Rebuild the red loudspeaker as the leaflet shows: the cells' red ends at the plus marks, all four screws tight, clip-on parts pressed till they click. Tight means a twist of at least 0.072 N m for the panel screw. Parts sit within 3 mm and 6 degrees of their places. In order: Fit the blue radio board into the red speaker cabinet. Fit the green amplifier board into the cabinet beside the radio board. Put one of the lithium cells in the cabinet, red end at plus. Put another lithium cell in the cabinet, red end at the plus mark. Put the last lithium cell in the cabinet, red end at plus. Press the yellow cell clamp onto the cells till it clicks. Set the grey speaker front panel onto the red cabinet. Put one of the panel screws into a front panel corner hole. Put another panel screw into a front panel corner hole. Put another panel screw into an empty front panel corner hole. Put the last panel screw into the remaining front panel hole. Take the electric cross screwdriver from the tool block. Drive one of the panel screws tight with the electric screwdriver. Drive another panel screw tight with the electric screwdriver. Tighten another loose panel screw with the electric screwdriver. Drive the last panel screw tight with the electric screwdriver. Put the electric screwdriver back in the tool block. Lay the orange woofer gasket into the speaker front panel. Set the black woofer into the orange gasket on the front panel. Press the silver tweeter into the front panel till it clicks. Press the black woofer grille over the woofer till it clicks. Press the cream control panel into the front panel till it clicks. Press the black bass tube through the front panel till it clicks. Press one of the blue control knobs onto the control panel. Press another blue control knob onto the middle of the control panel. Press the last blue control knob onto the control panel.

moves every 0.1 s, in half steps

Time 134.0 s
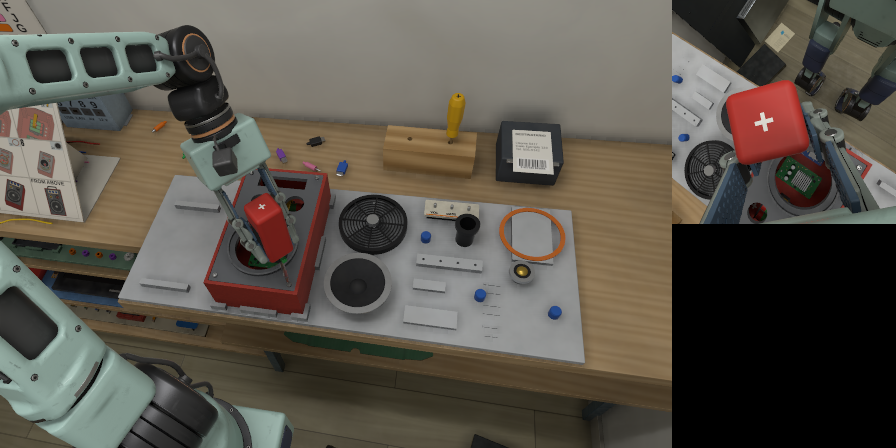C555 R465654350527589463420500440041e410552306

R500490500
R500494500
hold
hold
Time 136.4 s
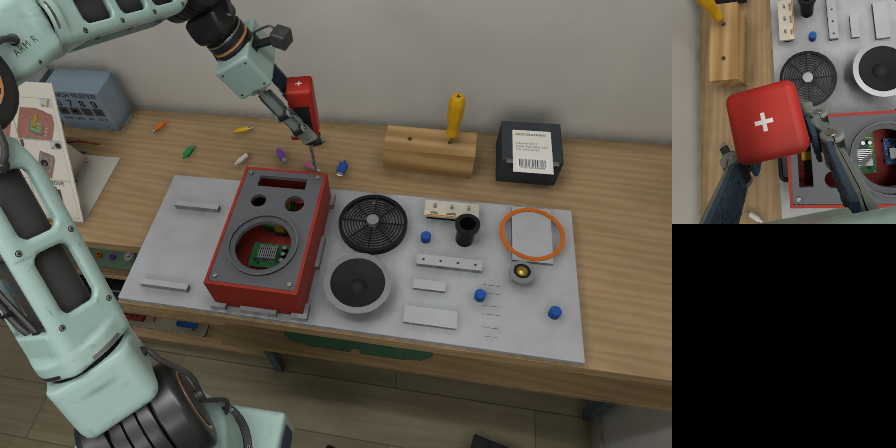C555 R475652408546589499499499400041e414563330

hold
hold
R501504499
R501510499
R500512500
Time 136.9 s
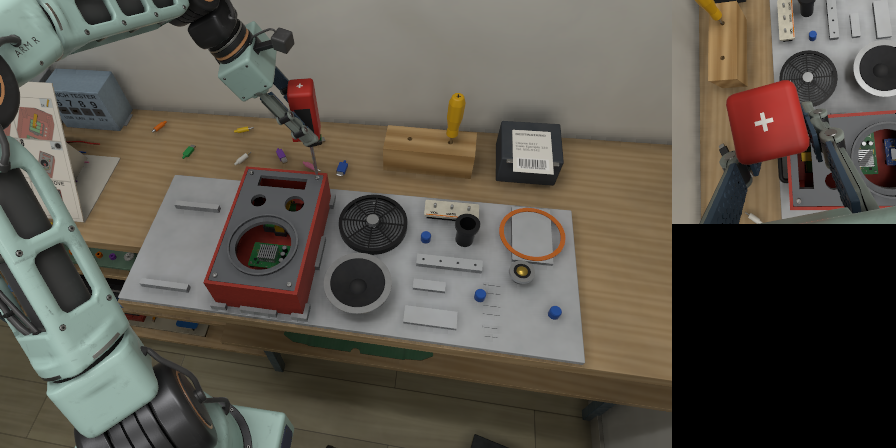C555 R475653408545589499499500400041e414563330

R499510499
R500508497
R501508499
R503510500
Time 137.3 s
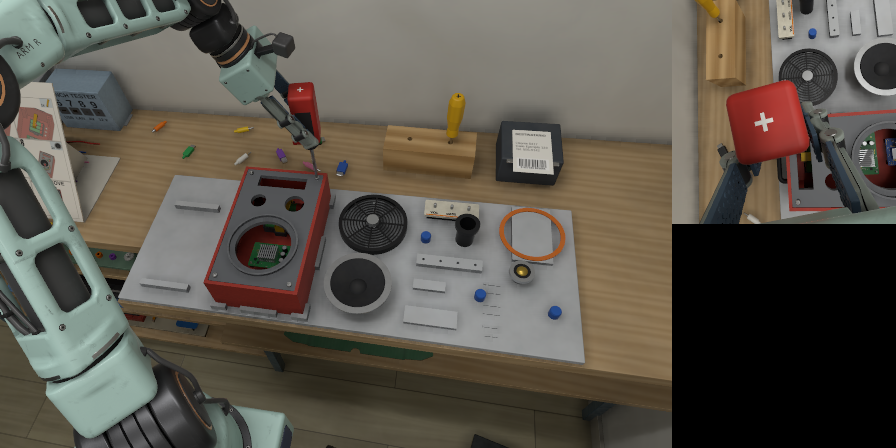C555 R475655408545589499499500400041e414563330

R503510500500500500500
R501512501
hold
hold
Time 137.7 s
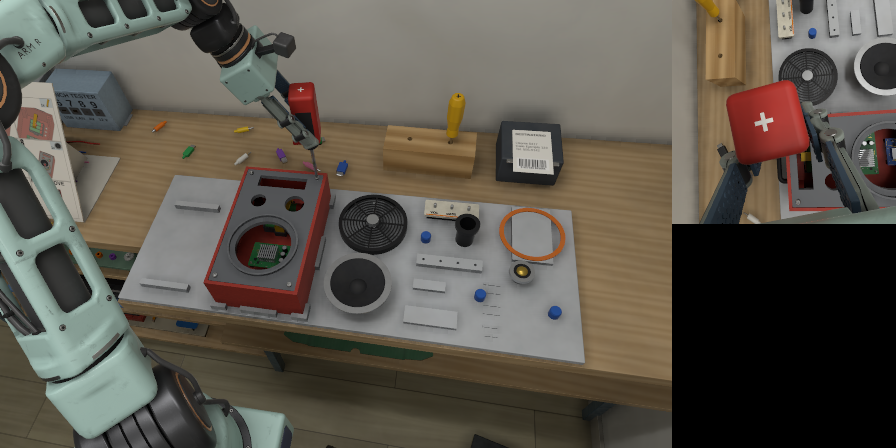C555 R475655408545589499499500400041e414564331

hold
R503512500
hold
hold
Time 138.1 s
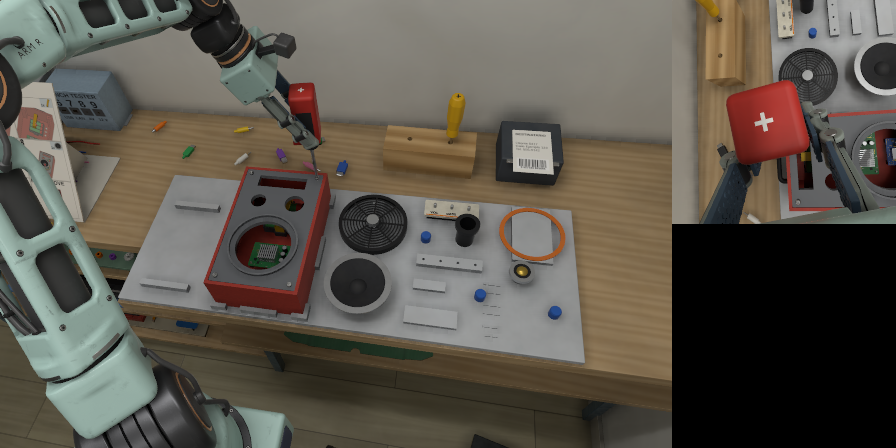C555 R475655408545589500499500400041e414564331

R501514501
hold
hold
hold
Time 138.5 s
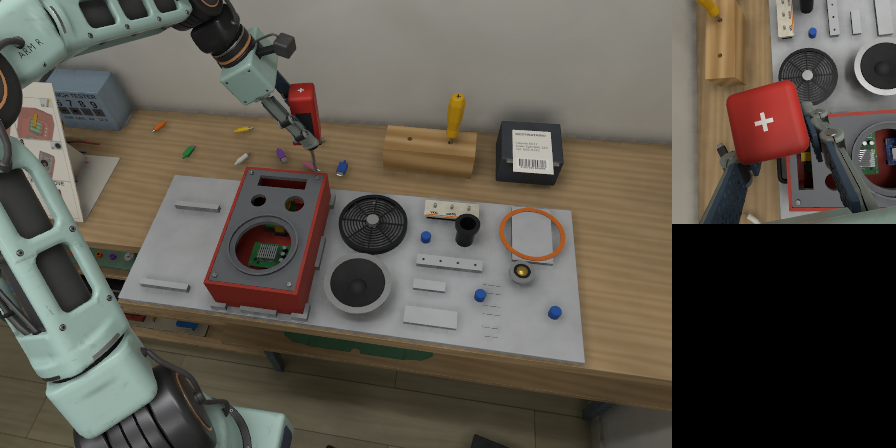C555 R475655408545589499499500400041e414564331

hold
hold
hold
R501514501
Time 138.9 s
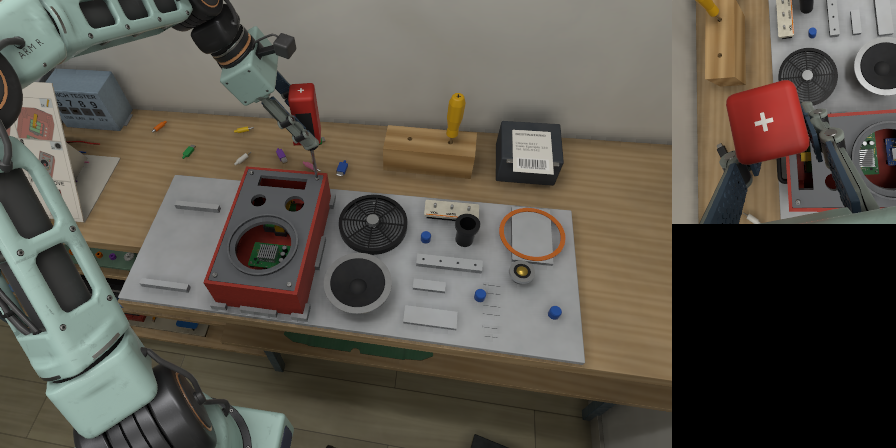C555 R475656408545589499499500400041e414564331

hold
hold
hold
hold
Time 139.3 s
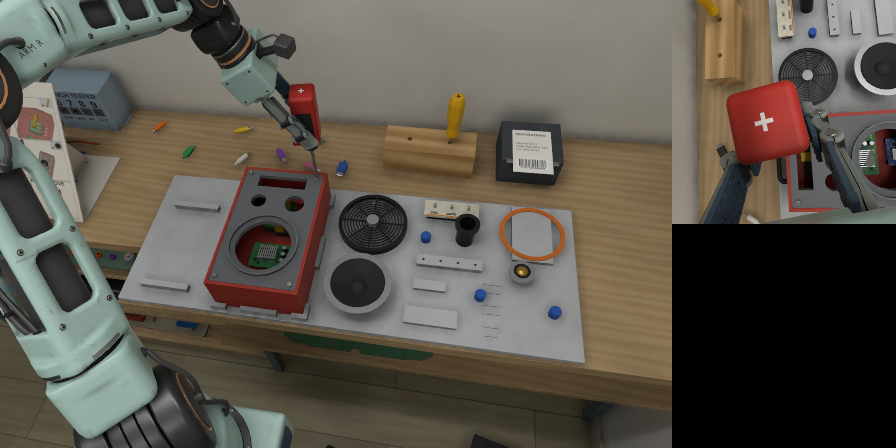C555 R475656408545589499499499400041e414564331

hold
hold
hold
hold
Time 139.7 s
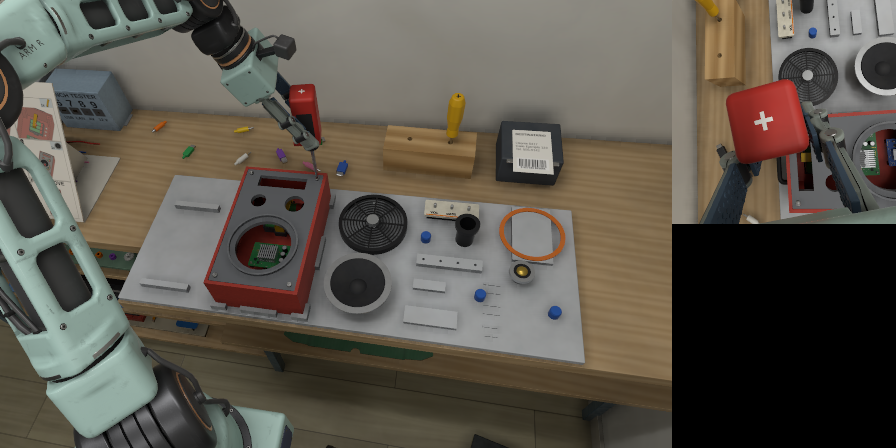C555 R475656408545589499500499400041e414564331

hold
hold
hold
hold
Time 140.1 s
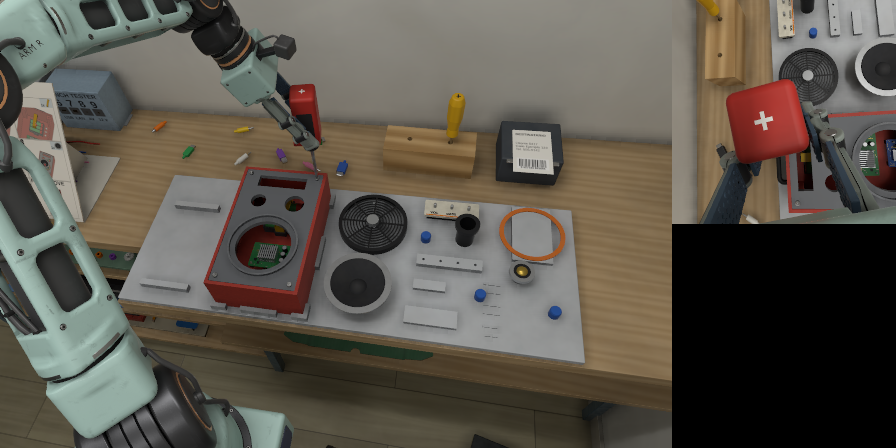C555 R476656408545589500500499400041e414564331

hold
hold
hold
hold
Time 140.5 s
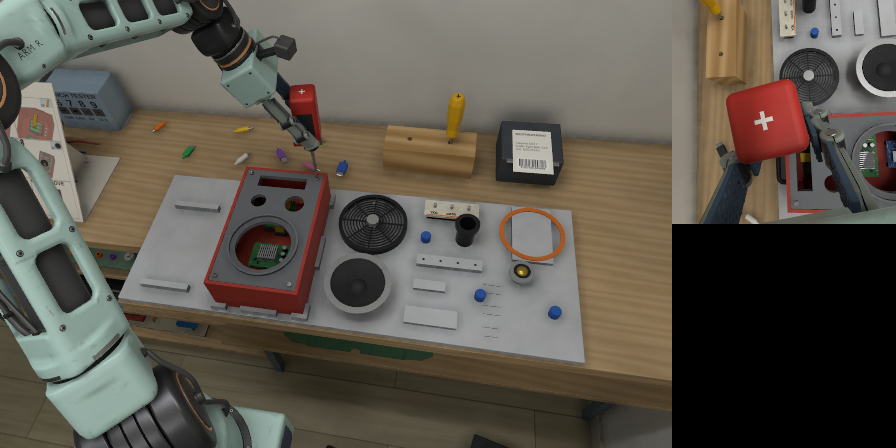C555 R476656408545589500501500400041e414563330

hold
R500508500
R500502500500504500500
R499498501500500500500
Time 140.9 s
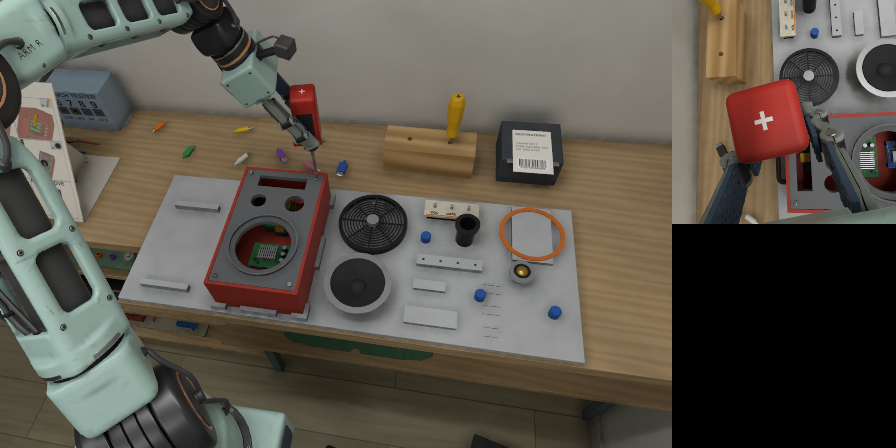C555 R476656408545589500502500400041e414563330

R497494500500490500500
R497492500500480500500
R499486499500484500500
R500484500
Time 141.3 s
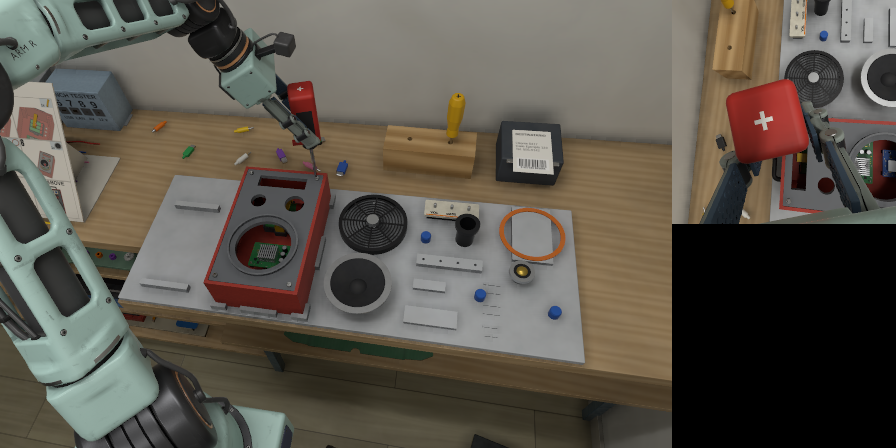C555 R475654408545589505512500401041e415561327

hold
hold
R501498499
hold
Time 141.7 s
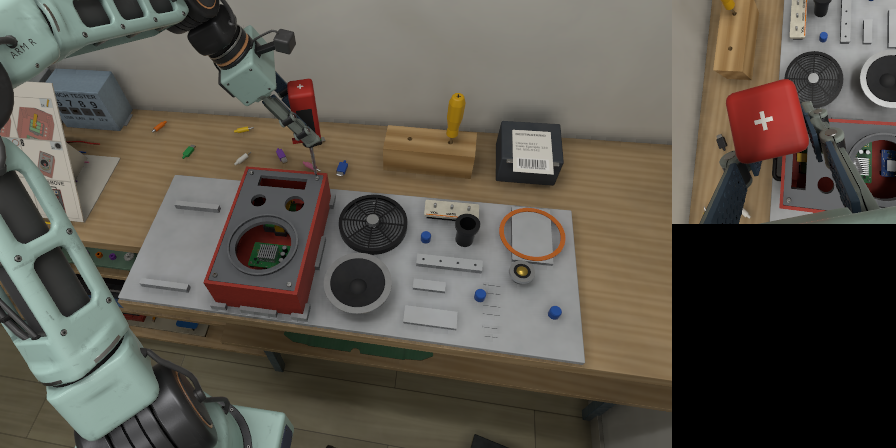C555 R475654408545589505512499401041e416560327

hold
hold
R508482506500494500500
R520466514500484500500
R541468525501470501500
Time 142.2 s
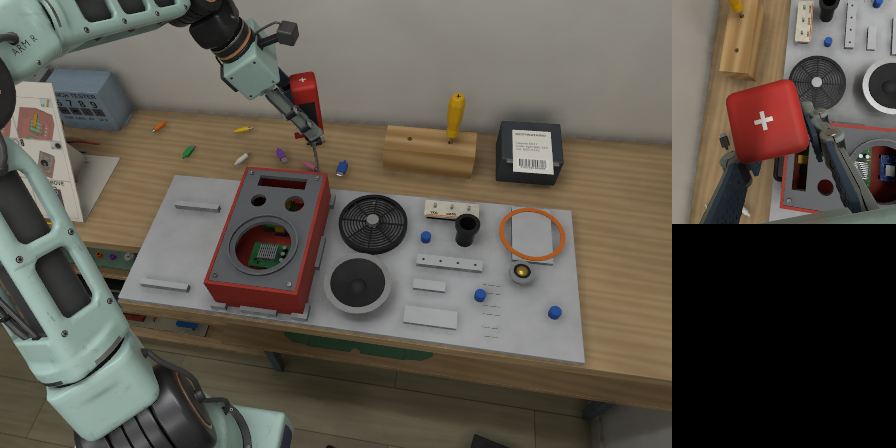C555 R477651409545589506515499401041e418559326

R559482536501458501500
R568492541500452500500
R567498542501450499500
R564500542503450500500
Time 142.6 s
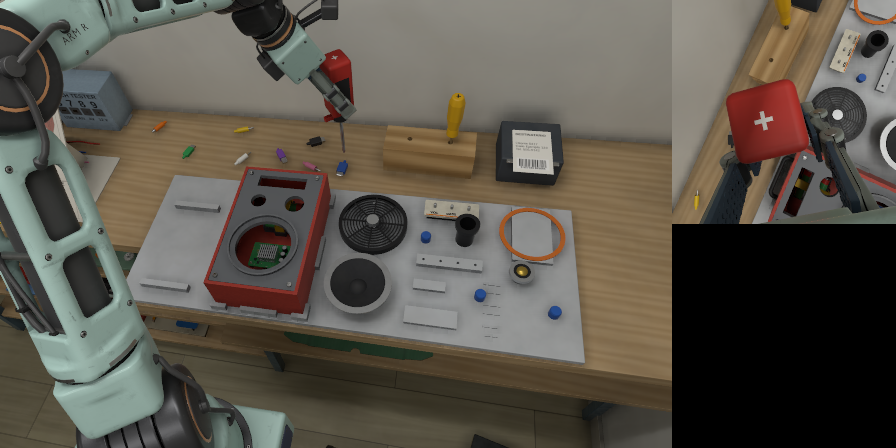C555 R489648417540590519545499411041e430557327

R567502542503450500500
R567504542503450500500
R567506542501450499500
R566510541501450499500
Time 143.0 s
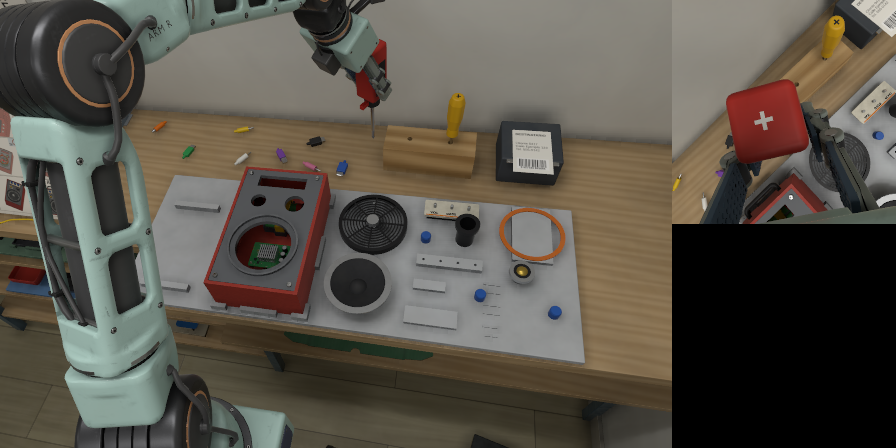C555 R504650426529590533576500434041e446558330

R566516541503450500500
R566526541503452500500
R562534539503454500500
R542542527501468501500
